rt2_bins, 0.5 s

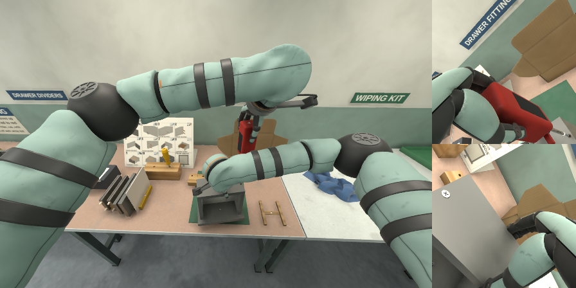R 466 -14 192, 2 -21 -98, 99 13 -1, 74, tips 9 -3 105, 18 84 105, 3 84 105. L 475 -77 410, 0 2 -100, -96 -28 -1, 35, tips 12 -15 104, 18 -62 105, 4 -63 105. Base. Camera 124 2 631, 81 3 -59, 3 -100 0

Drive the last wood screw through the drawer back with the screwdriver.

0 128 128 128 128 128 128 68 128 128 128 128 128 128 128 128 128 128 128 119 128 128 128 192 128 128 128 128 128 128 128 128 128 128 128 128
